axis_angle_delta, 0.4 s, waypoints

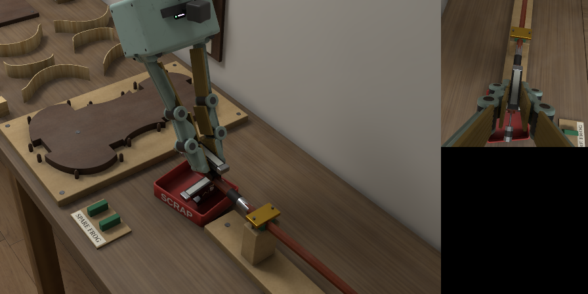R 955 -229 107, 0 -50 -87, -100 0 0, 17. Camera 548 -731 657, 50 58 -64, 78 -62 5

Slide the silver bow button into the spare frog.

position: 0.0 0.2 0.3; gripper: 3.0
